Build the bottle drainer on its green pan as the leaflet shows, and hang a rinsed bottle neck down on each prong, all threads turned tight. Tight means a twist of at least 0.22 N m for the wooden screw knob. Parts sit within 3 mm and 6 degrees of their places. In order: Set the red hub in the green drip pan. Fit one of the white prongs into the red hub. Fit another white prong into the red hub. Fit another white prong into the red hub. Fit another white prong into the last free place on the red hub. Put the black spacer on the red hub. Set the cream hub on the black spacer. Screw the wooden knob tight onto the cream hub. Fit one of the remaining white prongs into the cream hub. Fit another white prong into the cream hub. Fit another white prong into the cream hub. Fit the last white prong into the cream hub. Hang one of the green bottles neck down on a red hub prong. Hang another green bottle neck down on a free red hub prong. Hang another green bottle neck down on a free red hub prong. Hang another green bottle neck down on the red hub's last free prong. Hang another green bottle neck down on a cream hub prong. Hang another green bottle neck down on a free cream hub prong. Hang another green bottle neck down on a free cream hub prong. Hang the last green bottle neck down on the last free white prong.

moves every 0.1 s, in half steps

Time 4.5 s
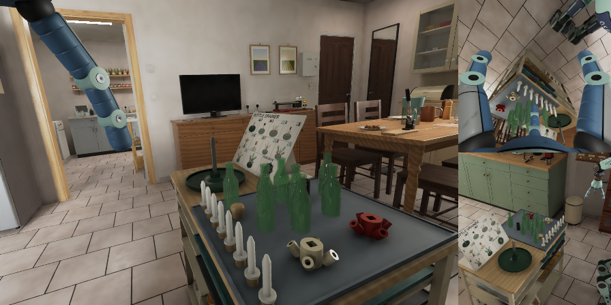C514 R469507283501600500438501578142t500418647i571541647m429541647e391406291

Rt500501500i499500500m501500500
Rt500512500i490494500m510494500
hold
Rt500510499i491495499m509495499
Rt500507499i491495499m509495499
Rt500506500i490495500m510495500
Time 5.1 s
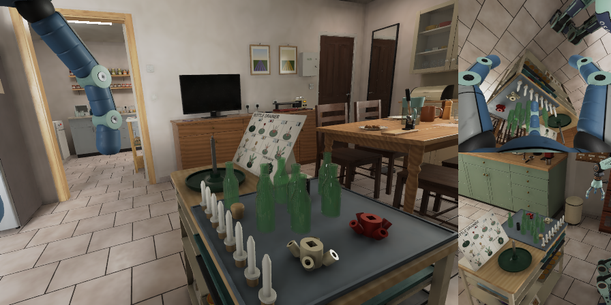C514 R469507283501600500438501578118t500432646i558533647m442533647e391406291

Rt500505500i490494500m510494500
Rt500506500i489494500m511494500
Rt500507500i490494500m510494500
Rt500508500i490494500m510494500
Rt500509500i496497500m504497500
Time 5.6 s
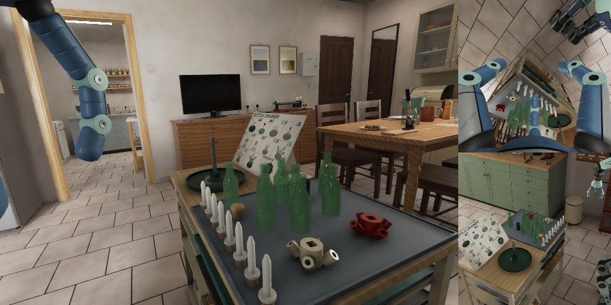C514 R469507283501600500438501578087t500443647i542525647m458525647e391406291

Rt500509500i496497500m504497500
Rt500509500i497498500m503498500
Rt500499500i499500500m501500500
Rt500507499i489494498m511494498
Rt500505500i499499500m501499500
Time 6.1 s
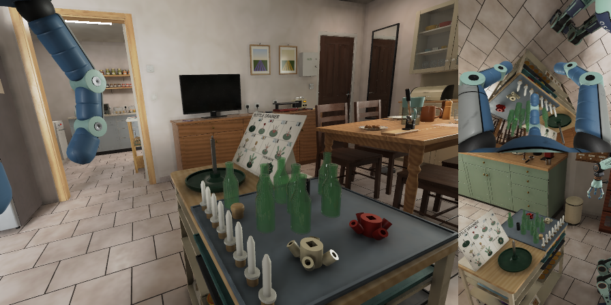C514 R469507283501600500438501578073t500452646i537521646m463521646e391406291

Rt500511499i489493498m511493498
Rt500501501i504502501m496502501
hold
Ri506504501m494504501
Rt500499500
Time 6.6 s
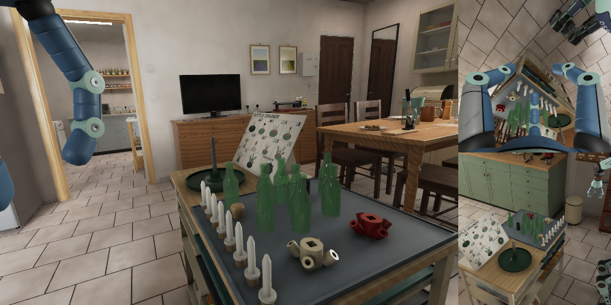C514 R469507283501600500438501578068t500457647i536521647m464521647e391406291

hold
hold
B501500500
B510501500
B525503500
B540505500
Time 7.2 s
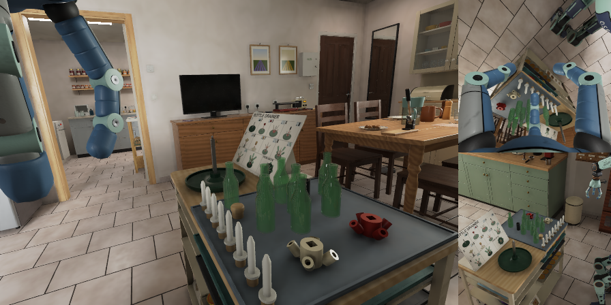C514 R473507287501600500438501578070t500457647i537521647m463521647e394406294

B550507499
B552507499
B547506500
B536504500
B522503500
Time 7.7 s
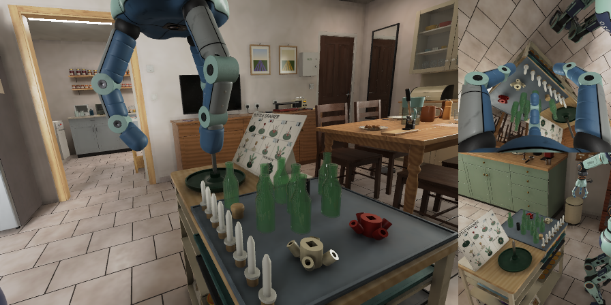C514 R492507306501600500438501579070t500457647i537521647m463521647e412406312

hold
hold
hold
hold
hold
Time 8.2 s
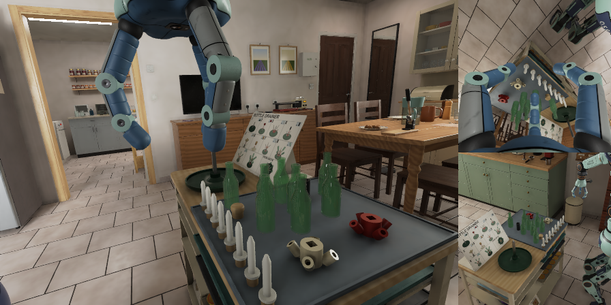C514 R491507306501600500438501579070t500457647i537521647m463521647e413406313

hold
hold
R517510510503506500500
R538522521506514501500
R560536530509522498500
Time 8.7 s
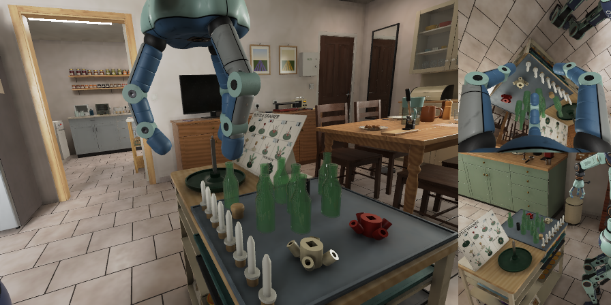C514 R497510309501600503444498583070t500457647i537521647m463521647e418407313

R572544539512528496500
R573544540512532496500
R573544540512536493500
R568542541512536493500
R566540541514536495500
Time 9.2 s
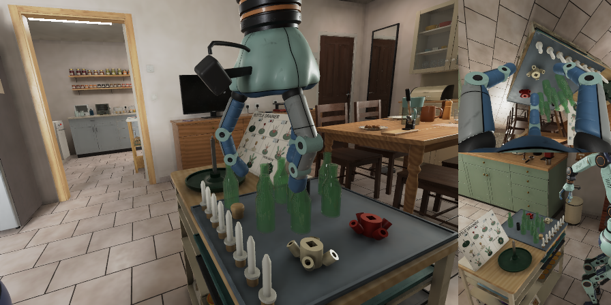C514 R517522320507599513472490596070t500457647i537522647m463522647e437414314

R562538539514536495500
R560538540514536495500
R557536540514536495500
R557536540514536495500
R557536540514536495500
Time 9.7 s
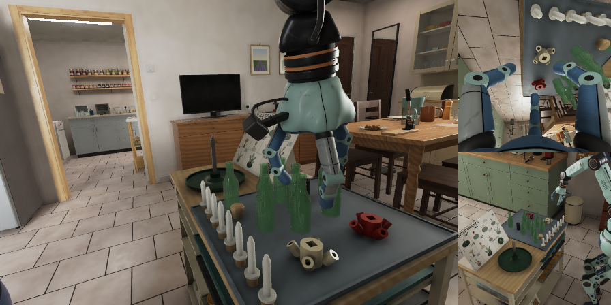C514 R533532331515597521505478597070t500457647i537522647m463522647e451422316

R556538541514536495500
R554538542515534496500
R555536544515534496500
R555538544515536496500
R555538546516536498500
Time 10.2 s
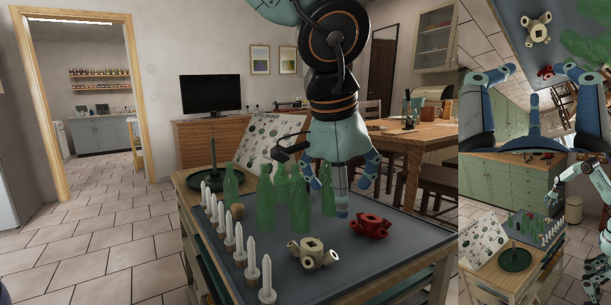C514 R549543343525593527536465587070t500457647i537522647m463522647e462432319

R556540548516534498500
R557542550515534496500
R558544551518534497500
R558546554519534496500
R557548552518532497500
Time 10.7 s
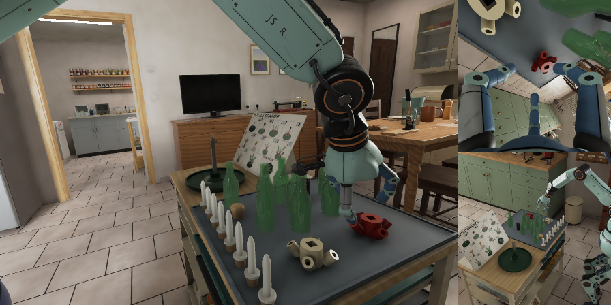C514 R565555357536588531560452565070t500457647i537522647m463522647e473446325

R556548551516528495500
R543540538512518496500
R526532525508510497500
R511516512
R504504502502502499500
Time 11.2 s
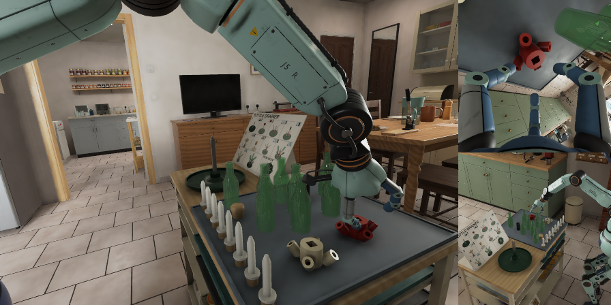C514 R573563365541585533566447553070t500457647i537522647m463522647e479458329

hold
hold
R483502500500494500500t500504500i497498500m503498500
R467504500498488501500t500507499i492495499m508495499
R460510497498484501500t500504500i497498500m503498500
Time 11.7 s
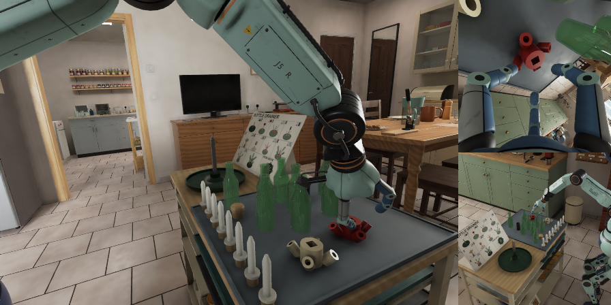C514 R568564365539585535563447557060t500462646i533519646m467519646e478457329

R463518498500482500500t500509498i490494497m510494497
R478522501502488499500t500499500i502501500m498501500
R495524506500494500500
R507530512
R513534518i502501501m498501501
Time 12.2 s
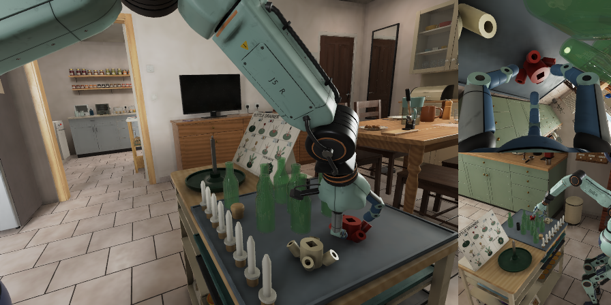C514 R565571367536585538558447562061t500462646i533519646m467519646e479459329

R514532515
R511524512
R506514505
hold
hold
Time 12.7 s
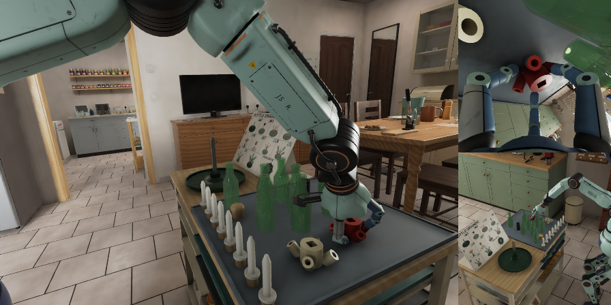C514 R567575368536585538558447562062t500461646i534519647m466519647e481465330

hold
Rt500504500i495498500m505498500
hold
Rt500504500i495497500m505497500
Rt500504500i496497500m504497500
Rt500504500i496497500m504497500
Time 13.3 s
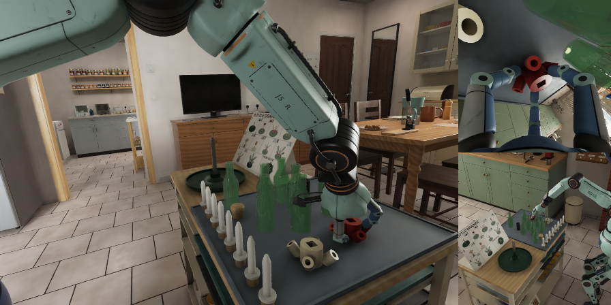C514 R567575368536585538558447562050t500466646i529517647m472516647e481465330

Rt500504500i495497500m505497500
Rt500504501i500500499m501500500
Rt500504500i500501499m500501499
Rt500505500
Rt500505500
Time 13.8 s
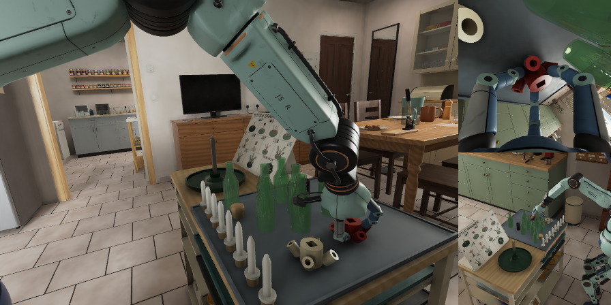C514 R567575368536585538558447562046t500473647i529516646m472516647e481465330

Rt500505500
Rt500505500i500500501m500500501
Rt500503500
Rt500503498i494496498m506497498
Rt500507497i489493496m511493496
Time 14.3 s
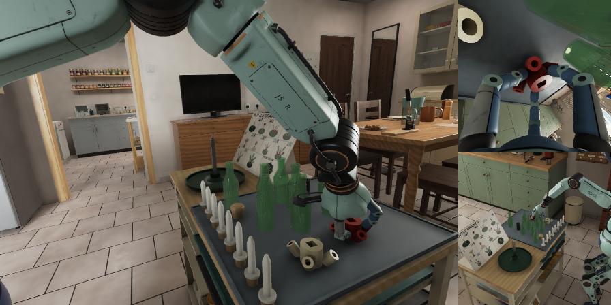C514 R567575368536585538558447562042t500479647i528516647m472516647e481465330

Rt500510495i485492494m515491494
R500490500m513493495
R501470502
R500450500502498499500t500507497m514494495
R497434500500496497500
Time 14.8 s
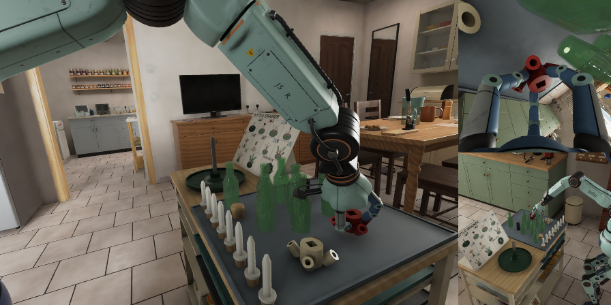C514 R567569369537585539558447562037t500481645i527514646m473514646e480460330

R494418505499494496500
R487406510498492494500
R478402517499492496500
R466404525500494500500
R456414538500494503500
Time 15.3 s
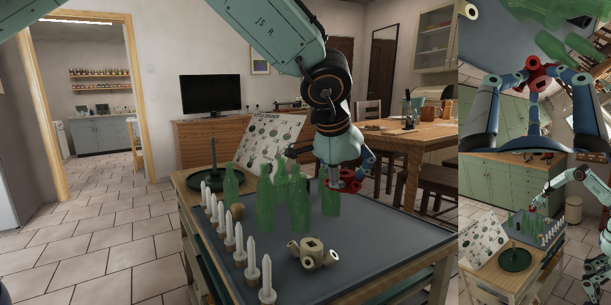C514 R562544372537583540552445565037t500481645i527514646m473514646e469443329

R450428553501492504500
R445438564499492506500
R442452569499492508500
R439460576499490508500
R439470581499490508500
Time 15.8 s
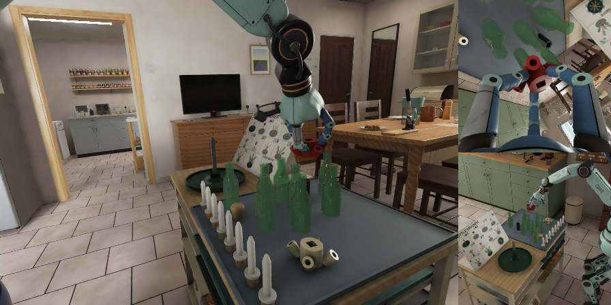C514 R547528390530586542550448570037t500481645i527514646m473514646e458433334

R438474584498490507500
R440480583498490507500
R440486583498490507500i486495495m514495495
R438488584498490507500
R439488586496492505500
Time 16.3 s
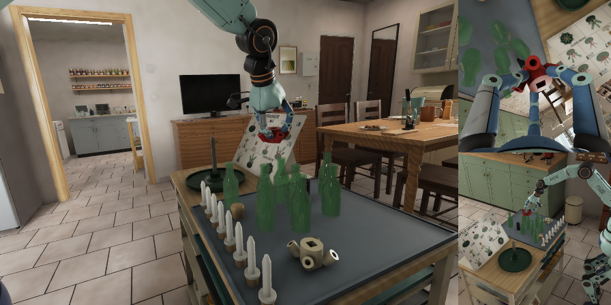C514 R529523413520588542546453575037t500481645i527515646m473515646e451432342

R439492586496492505500
R439494586496492505500
R441494584495494504500
R438494587497494502500
R439496586498494501500
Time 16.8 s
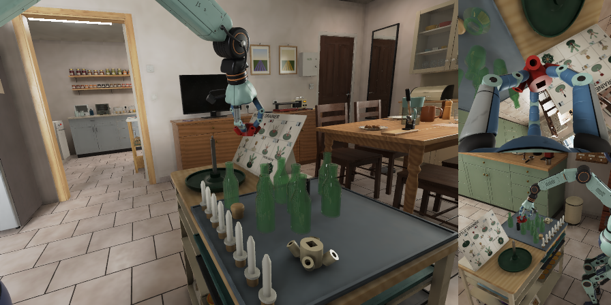C514 R512521437515591539543458580037t500481645i527515646m473515646e447435353

R439496586499494498500
R439496586499496498500
R438494587500496497500
R438496587500496497500
R439496586502496496500
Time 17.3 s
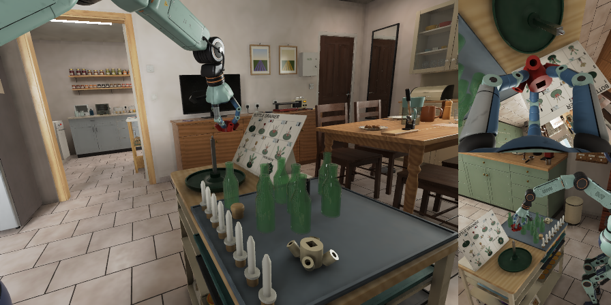C514 R495520461514591538539459583037t500481645i527515646m473515646e441442366

R441498584504496495500t500506498m515495495
R447498575505498496500
R454500562505498496500
R468506541
R487514520500498497500
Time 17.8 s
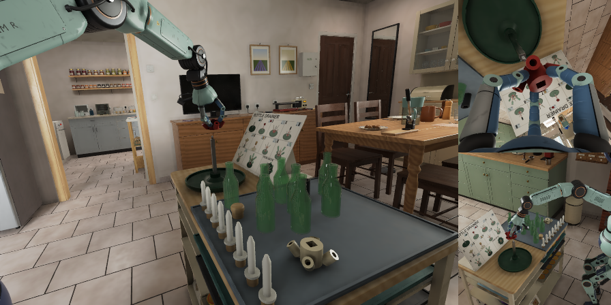C514 R482521479517590541536456582037t500481645i527515646m473515646e436451376

R496512505
R500506500
hold
R500500500
Ri485496495
R498504494500502500500
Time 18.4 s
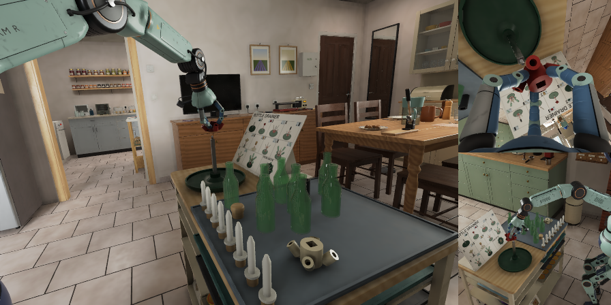C514 R481522480517590541535456583037t500481645i527515646m473515646e435452376

R495514484497506502500
R493520480497506502500
R496522485497504502500
R498520491
R499522496498502501500m516495494
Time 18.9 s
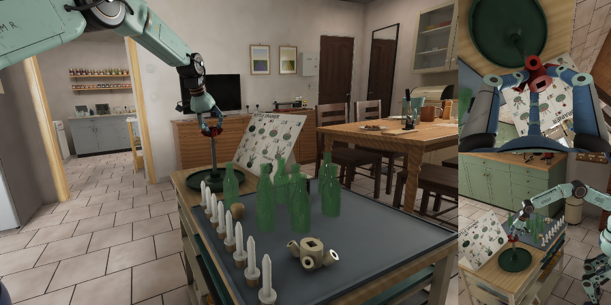C514 R480528476517591538539458582037t500481645i527515646m473515646e435450375

R499514498
hold
R500502500
R500500500
Rt500505498
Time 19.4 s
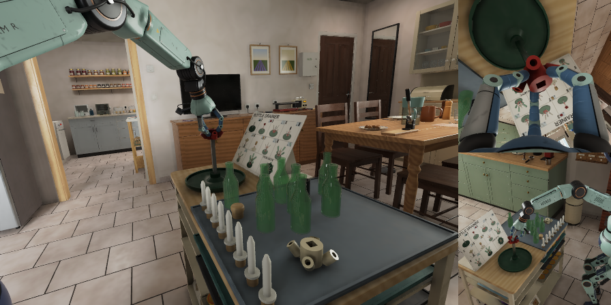C514 R480530476517591538539458582037t500481645i527515646m473515646e435451376

R500502500
R500508500
R500510500
R500510500
R500512500
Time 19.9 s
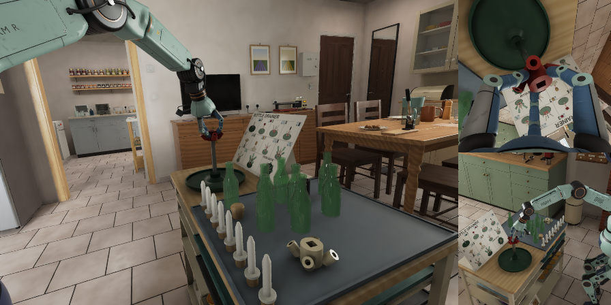C514 R480531476517591538539458582037t500481645i527515646m473515646e435452376

R500510500m516496494
hold
hold
hold
R500522500
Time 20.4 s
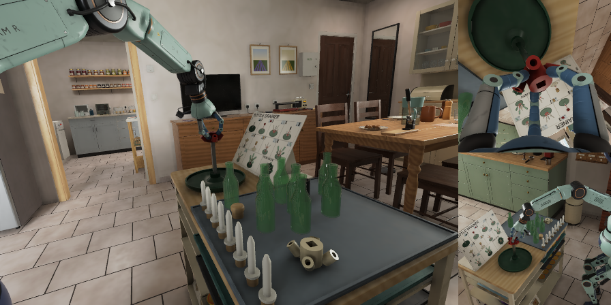C514 R480533476517591538539458582037t500481645i527515646m474515646e436452376

R500548500
R500564500502500499500
R500568500
R500572500502500499500m515496495
R500570500
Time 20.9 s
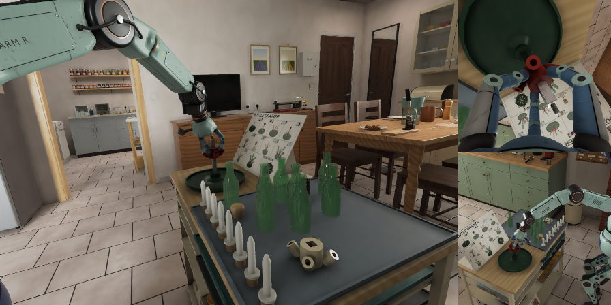C514 R480551476518591539539458582037t500481645i527515646m474515646e437459379

R500570500502500499500
R500566500m516496495
R500550500
R500534500
R499524498
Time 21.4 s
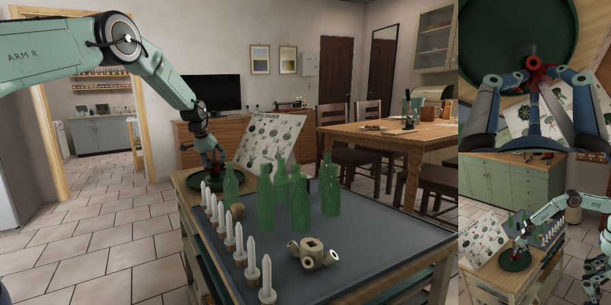C514 R480566476518590539539457582037t500481645i527515646m474515646e438466382

R500518500m516495494
R500510500
R500504500
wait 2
Rt500502499i492498498m508498498
Rt500499500i500499500m501500500
Rt500498500i502501500m498501500
Rt500496500i503502500m497502500
Rt500483501i509505500m491505500
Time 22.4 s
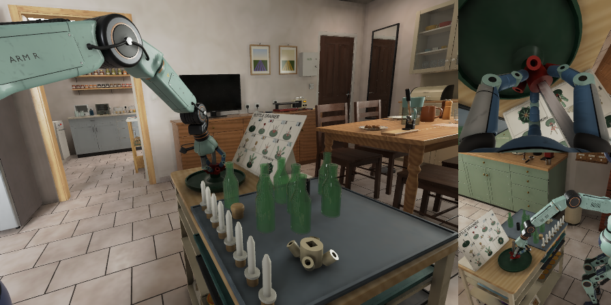C514 R480567476518590539539457581042t500479645i529516646m471516646e439468383

Rt500483501i509506500m490506500
Ri504503500m495503500
Ri499500500m501500500
R499490496t500498500
R496472488
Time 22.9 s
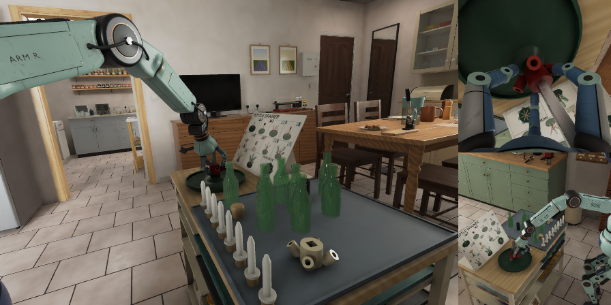C514 R480567476518590539539457581063t500462646i535520646m465520646e439467382

R492458483
R490456480
R491462474497502502500
R494472462495506506500
R494478442492512509500
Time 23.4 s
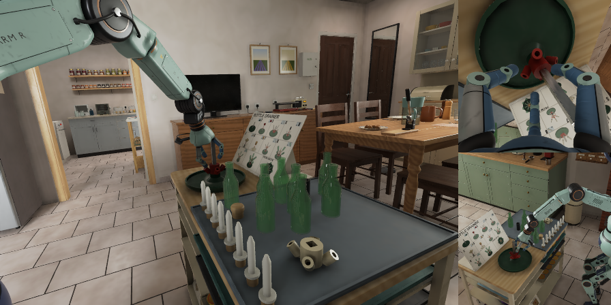C514 R478557469517591538541459581062t500461646i534520646m466520646e437455377

R494476419487518512500
R492476403482522516500
R493478398479524516500
R496480395479526516500
R498484394479526516500
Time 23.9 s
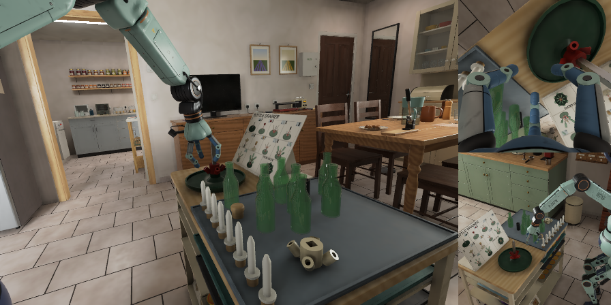C514 R476551443511597521562477575062t500461646i534520646m466520646e437440366

R501488394479528516500
R505492394481528514500
R506498405481522512500
R507504420483516510500
R505512446488510507500
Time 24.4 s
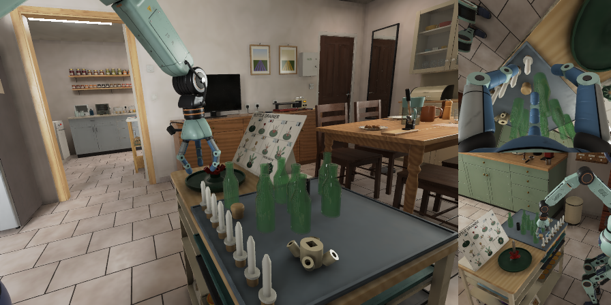C514 R476550416502600504578496562062t500461646i534520646m466520646e439433357

R502518473492504503500
R503516490
R502508499
hold
hold
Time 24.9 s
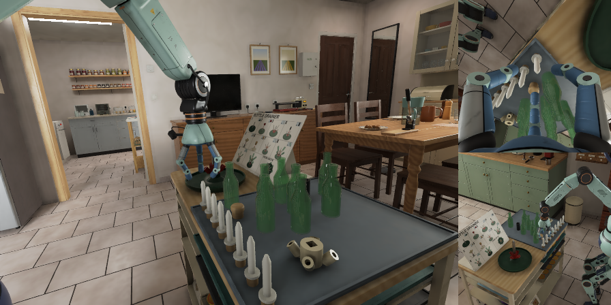C514 R477552412500600500580499561062t500461646i534520646m466520646e440434357

R501516504498500501500t500505500i495497500m504497500
R502534509t500511500i490494500m510494500
R502544509t500508500i493496500m507496500
R501548504t500503499i495497499m505497499
R500538500t500503500i497498500m503498500
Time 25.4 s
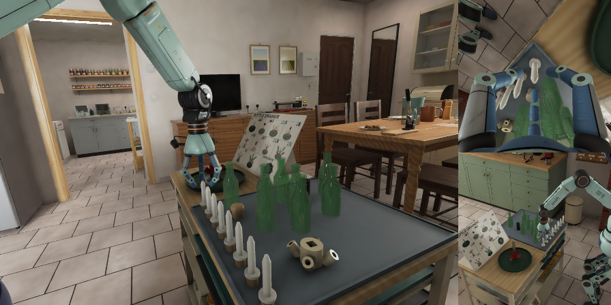C514 R477561414500600500580501561044t500470646i526515646m474515646e443439361

R500530500i497498499m503498499
R500524500t500507498i492495497m508495497
R500522500t500501500i499499500m501499500
Rt500503499i495497499m505497499
R500502500t500499501i501501501m499501501
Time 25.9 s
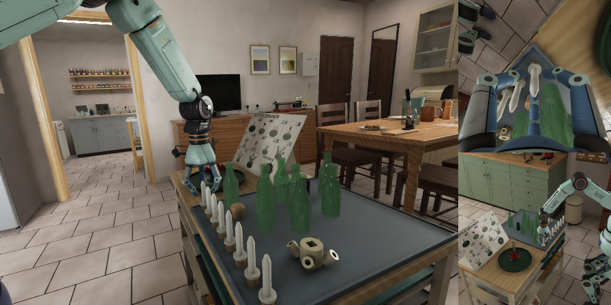C514 R477568414500600500580500561033t500475645i521512645m479512645e444443363

Rt500504499i495497499m505497499
Rt500498502i504502502m496502502
Rt500502501i499500502m501499502
Rt500502501i499500501m501499501
Rt500505500i496498500m504498500
Rt500505500i496498500m504498500
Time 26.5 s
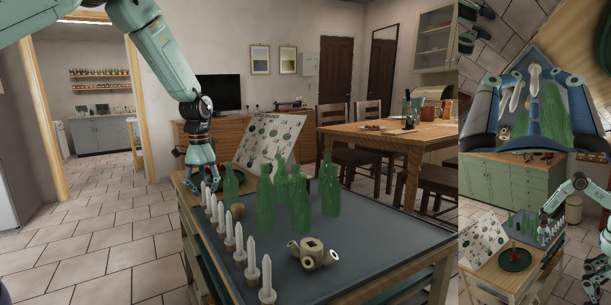C514 R477567414500600500580500561026t500479646i518511646m482510646e444443363

Rt500505500i496498500m504498500
Rt500505500i496498500m504498500
Rt500505500i496497500m504498500
Rt500505500i496497500m504498500
Rt500505500i496497500m504498500
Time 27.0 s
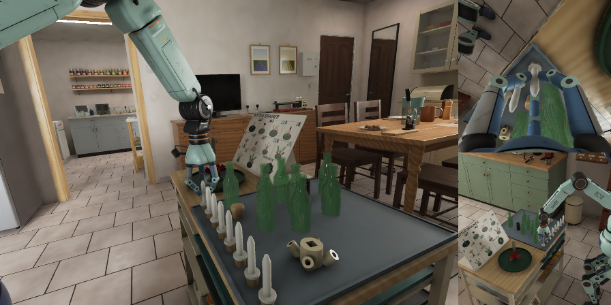C514 R477567414500600500580500561013t500487647i513507647m487508647e444443363

Rt500505500i496498500m504497500
Rt500501499i499500499m501499499
Rt500506496i492495495m509495495
R500502500t500512493i484491490m516491490
Rt500516491i480489487m520488486
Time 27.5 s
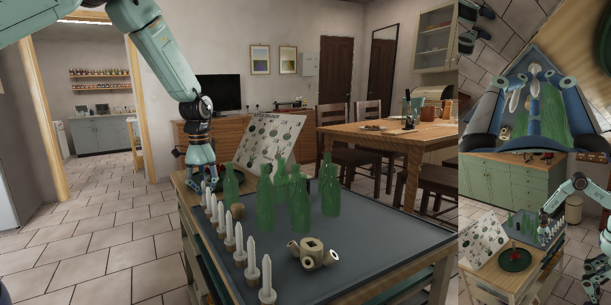C514 R477568414500600500580500561009t500489646i511506646m489507646e444443363

R500496500m519488487
R500480500
R500464500
R498464507500500497500
R494468515498500494500
